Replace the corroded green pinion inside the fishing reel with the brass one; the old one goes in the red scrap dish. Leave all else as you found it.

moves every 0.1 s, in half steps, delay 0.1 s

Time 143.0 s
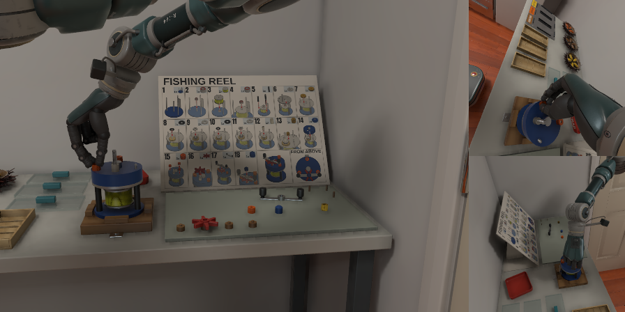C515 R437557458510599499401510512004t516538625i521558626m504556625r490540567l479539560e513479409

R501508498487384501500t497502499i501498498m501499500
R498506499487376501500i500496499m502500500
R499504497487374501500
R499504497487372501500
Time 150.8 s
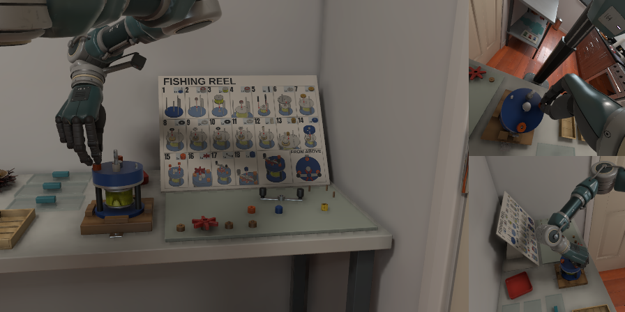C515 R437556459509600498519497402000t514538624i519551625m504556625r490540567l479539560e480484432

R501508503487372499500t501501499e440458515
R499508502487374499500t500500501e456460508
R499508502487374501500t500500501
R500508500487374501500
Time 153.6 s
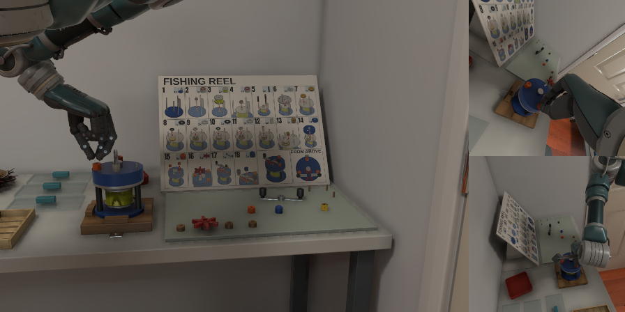C515 R437554459509600499599491489001t515538625i519551625m504556625r490540567l479539560e476477433

R501500498513628499500
R499500497514628497500
R500500496514626497500e522520494
R498498495513626499500
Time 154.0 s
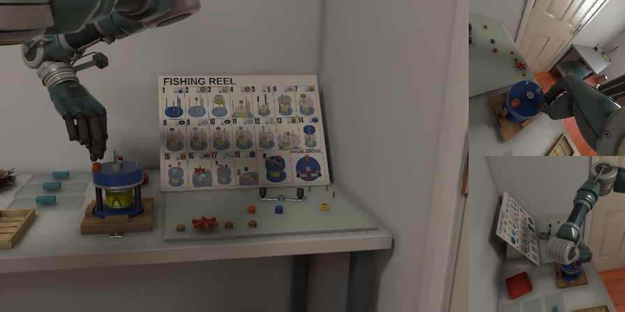C515 R437554459510599499553494415001t515538625i519551625m504556625r490540567l479539560e476483434

R500498496513626499500
R500500496513628499500
R500500494513628499500e585502461
R499500493515628500500
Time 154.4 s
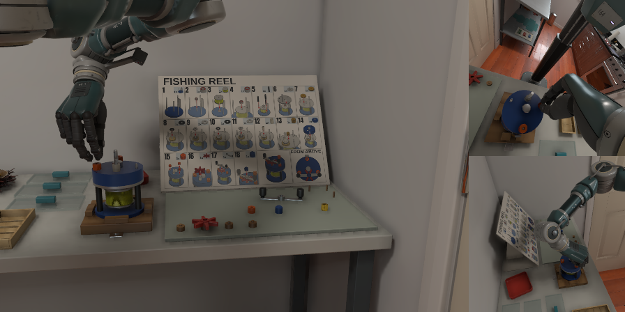C515 R437554459510599498467502406001t515538625i519551625m504556625r490540567l479539560e490485428

R498500495515626500500
R496500494515626500500
R495498496515628500500e588484426
R495500496515620500500
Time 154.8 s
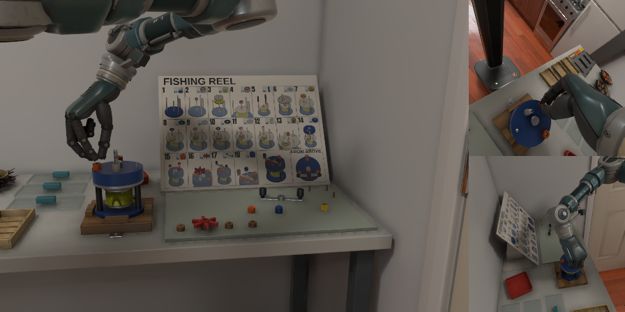C515 R437554459511599498406510467001t515538625i519551625m504556625r490540567l479539560e508483415

R495502496513602501500
R495502496511586500500
R495502496509574499500
R495500496506546500500
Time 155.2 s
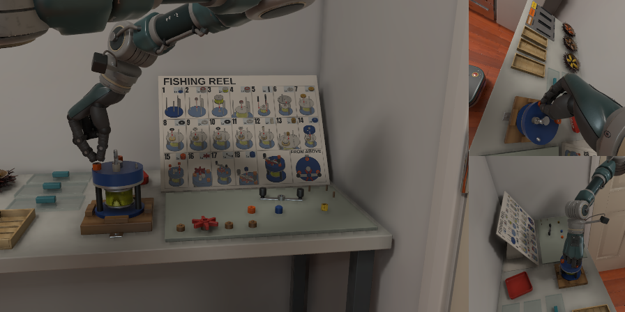C515 R437555459510599498404510525001t515538625i519551625m504556625r490540567l479539560e515480407

R497500497
hold
hold
hold
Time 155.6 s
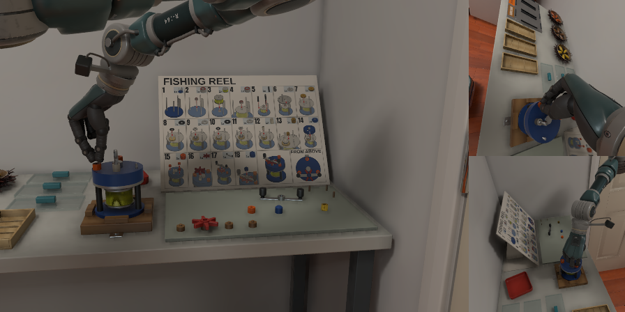C515 R437555459510600499408509538001t515538625i519551625m504556625r490540567l479539560e517479405

R497508497
R499516497500496500500
R501516498498480499500
R503512497494458498500
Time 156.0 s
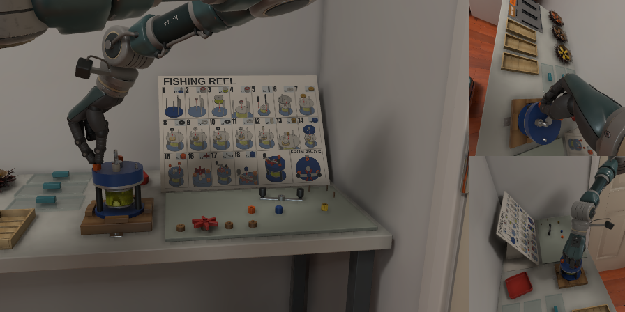C515 R436556459509600499406509534000t515537625i519549624m504556625r490540567l479539560e516480406

R503512497492430499500
R503512497489410500500
R505512498489396500500
R505510498487384499500
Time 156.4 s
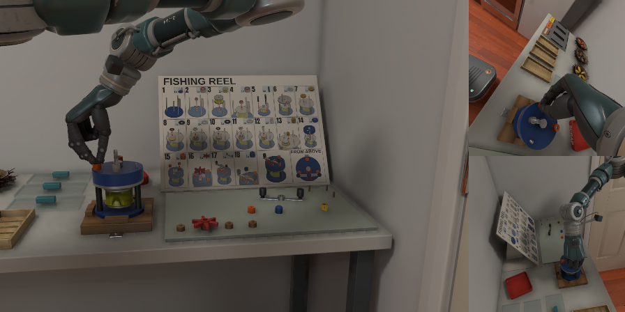C515 R437556458510600499403509477000t515537625i519549624m504556625r490540567l479539560e510484413

R504510500487376501500
R504510501487372501500
R504510501487372499500
R502510501487374499500e404500552
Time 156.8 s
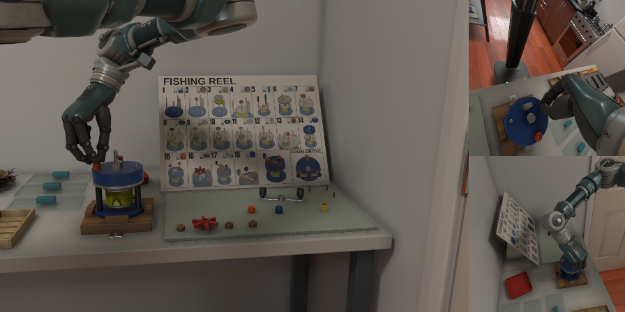C515 R437556459509600499455503411001t515537625i519550625m504556625r490540567l479539560e493487426

R502510501487374499500
R501508503487374499500e421484531
R501508503487372499500e426466524
R501508503487372499500e442464515
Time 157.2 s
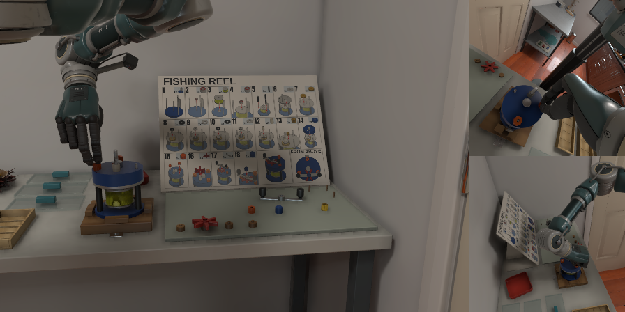C515 R437556459509600499540495408001t515537625i519551625m504556625r490540567l479539560e477482433

R501508503487374499500t500502499e462472508
R502508501487374501500e482472501
R500508500487374501500t501502499
R500508500487372499500t501503499
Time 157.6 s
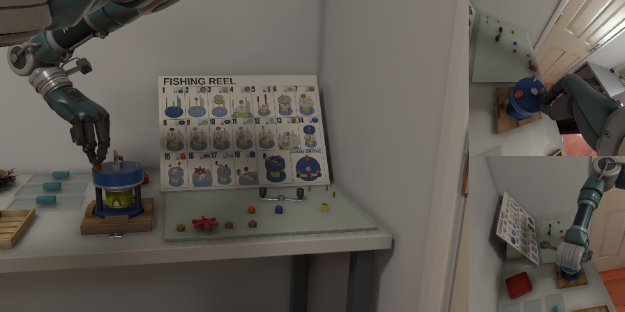C515 R437556459509600499596491472000t515537624i519550624m504556625r490540567l479539560e473475434

R498508499487372499500
R498508499487374501500
R499508497485374500500t500501500
R498510495484372502500e596502461
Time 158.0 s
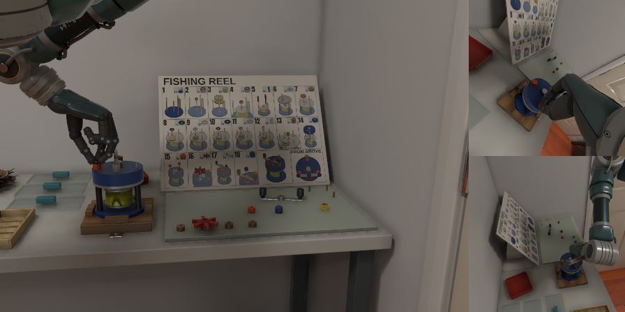C515 R437556460510600499582493556000t515537624i519549624m504555625r490540567l479539560e481469430

R499510493485372500500t500502500e618526448
R499510491486374503500t500503500e626542432
R499510491487376501500t500504500e619532423
R500510489487380501500t500504500e599518421
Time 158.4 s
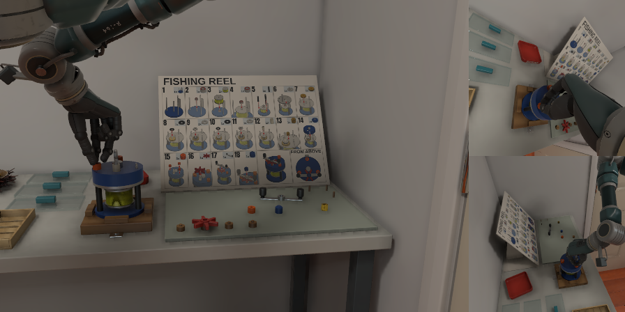C515 R437556460509600498510501600000t515538625i519549624m504555625r490540567l479539560e504474417

R501510492491398501500t500502499
R501510492493436501500t500500499
R500506494497476501500e520514482
R500496494500510500500
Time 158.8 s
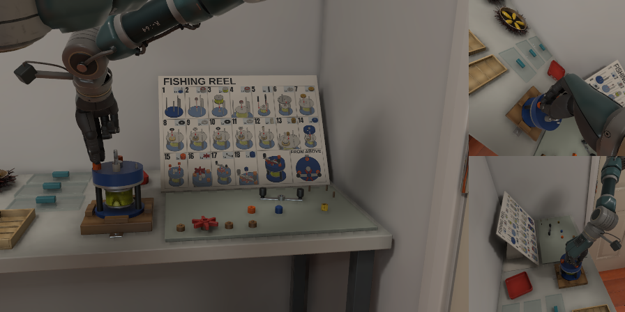C515 R437555460510600499462504593000t515538624i519551625m504555625r490540567l479539560e513475409

R500488494503542499500e493524512
R498488495507582499500e464526541
R496494499512612498500
R495498502514626497500
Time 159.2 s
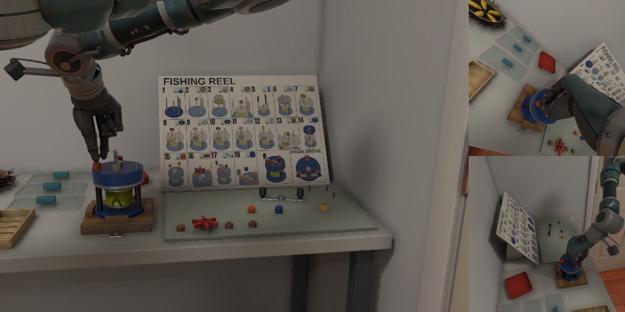C515 R437554459509600498511501599000t515538624i519551625m504555625r490540567l479539560e507479416

R497498503514628497500e394504576
R498498499512628496500e392496564
R501496498513628494500e393472552
R501496498512628496500e398466539
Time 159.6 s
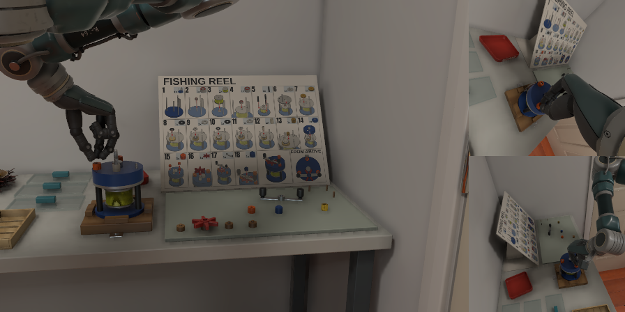C515 R437554459509600498584493554000t515538624i519551625m504555625r490540567l479539560e486478429

R500496500514630497500
R501498498514630497500
R501498496512628498500
R501498496513628499500
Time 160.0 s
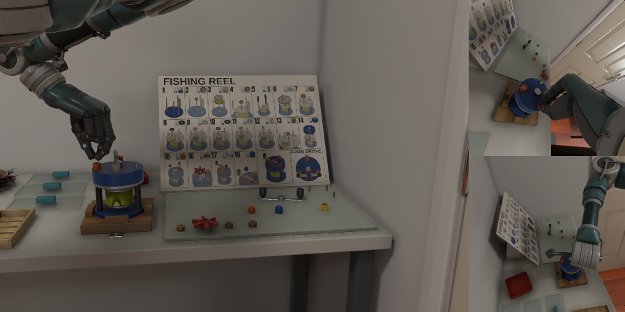C515 R437554459510600499594491467000t515538624i519551625m504555625r490540567l479539560e475480434

R500498496513626499500
R498500495514626497500
R498500495513626499500
R500500496513628499500e553508480
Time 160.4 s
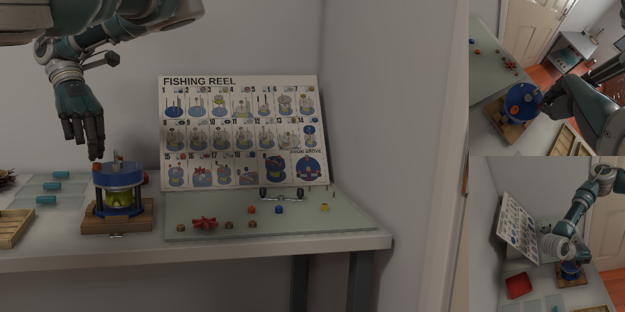C515 R437554459510599499533496406000t515538624i519551625m504555625r490540567l479539560e479485433

R500500496513628499500
R500498496513628499500
R498498495513626499500
R498500495515626500500
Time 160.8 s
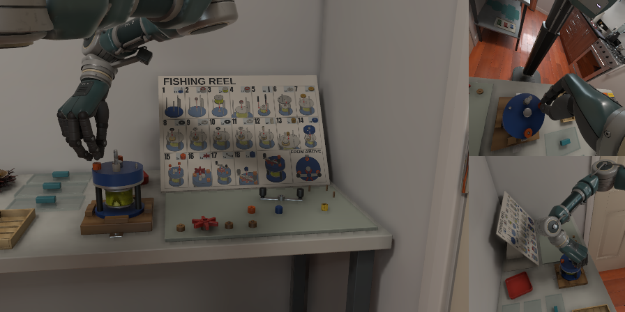C515 R437554459510599498447504415000t515538624i519551625m504555625r490540567l479539560e495486425

R496500494515628500500
R496500494515628500500
R495500496513620499500e573482430
R495502496513604499500
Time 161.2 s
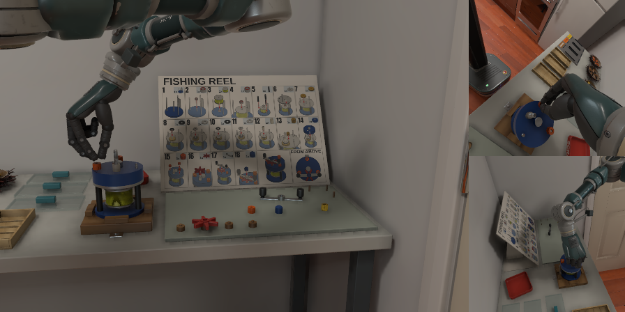C515 R437554458510599498403510478000t515538624i519551625m504555625r490540567l479539560e509485415

R494502498513590501500
R495504496510572502500
R495500496506542502500
R497498497502516501500
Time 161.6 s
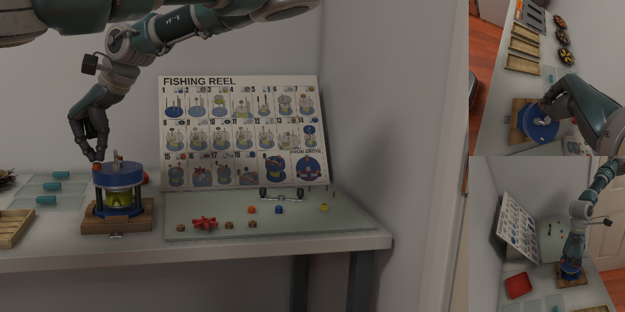C515 R437554458509600499408509537000t515538624i519551625m504555625r490540567l479539560e517481405

hold
hold
hold
hold
R497500497t500499500i501503500m500502500
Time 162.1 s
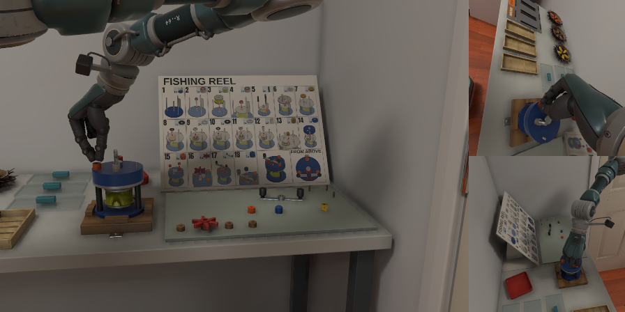C515 R437554459509600499408509538000t515538624i519551625m504555625r490540567l479539560e518481404

Ri502506501
Rm500501500
hold
Ri500501500
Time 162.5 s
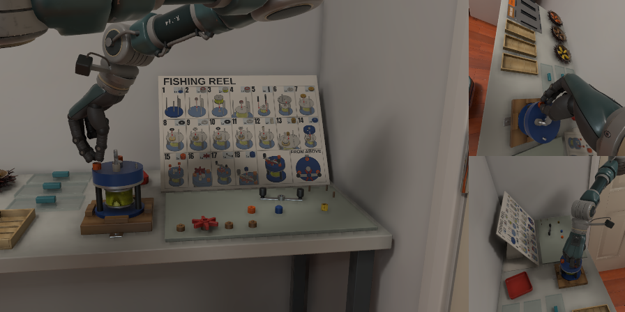C515 R437555459509600499408509538005t515537624i521557626m504557625r490540567l479539560e518481405

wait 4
R499508497501500498500
R501516498501496498500
R501516498498480499500
R499506497496456500500
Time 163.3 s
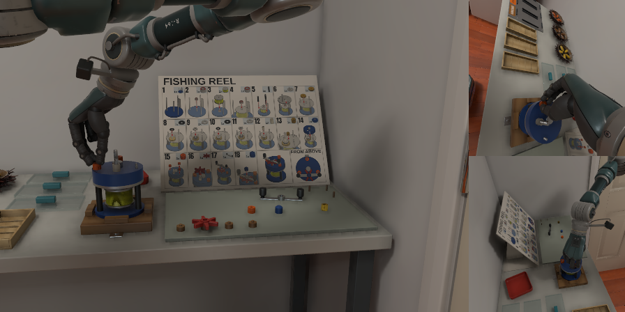C515 R437556458510600499406510534006t515537624i521557626m504557625r490540567l479539560e517482405

R501504498492428499500i500500499
R501504498489408500500m501500500
R501502498488392502500i500498498
R499502497488382502500m501499500
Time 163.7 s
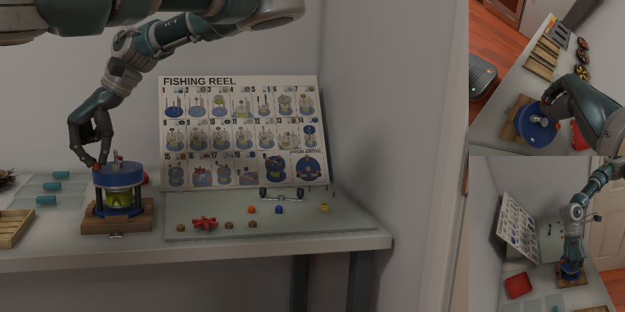C515 R438557459510599499404510475007t515536625i521558625m504558625r490540567l479539560e510485413

R499500497487374501500t500502500i499496499
R501500498487372501500i499494500m500498500
R501500498485372500500
R501500498485374500500e406502551
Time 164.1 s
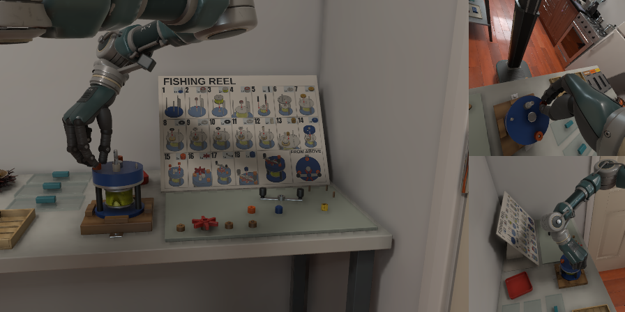C515 R437557459509600499457504410007t516535625i521556626m504557626r490540567l479539560e493488426

R500500500487374499500i501501499m499500499
R499500502487374499500t499504498i501502499e416468533
R500500500487374499500t499505498i501503499m499500499e425458526
R500498500486372498500t499505497i500501500e433442516
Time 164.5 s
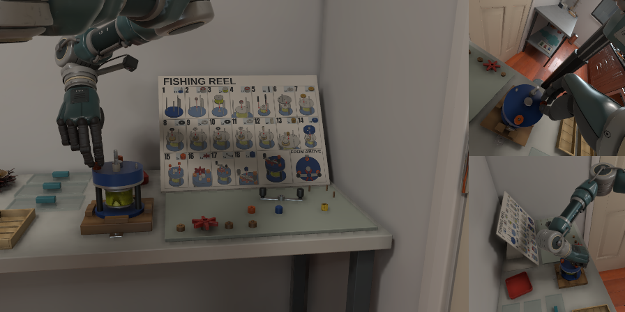C515 R437557459509600499542496409006t516537624i522558625m503558625r490540567l479539560e477483433

R501498498486374498500t499505498
R501498498487374499500i499499501m501498500e476460501
R501500498487376501500
R499500497487376501500t497498502i500498500m501500501
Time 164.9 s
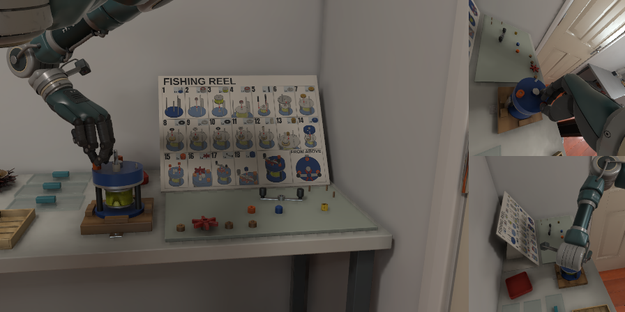C515 R437556460509600499596491475004t516539623i521558626m504556625r490540567l479539560e472474434

R498504495487376501500t496495503m501501501
R500504496487374501500t495493503
R500506496485374500500t494492502m500504501e574490472
R499508493485374500500t494492501m500501500e595514463
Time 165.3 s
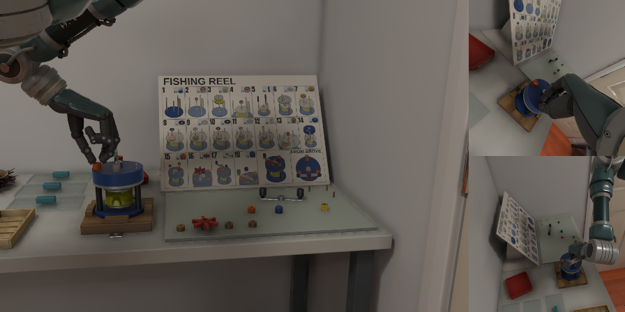C515 R437556460510600499580493559007t515535626i521557625m505558626r490540567l479539560e481468429

R497510490486374503500t494494500e616534448
R500508494488376504500t496499497e625534432
R498500495488378504500t501505497
R496496494490382504500t503506499i499499500m499499500
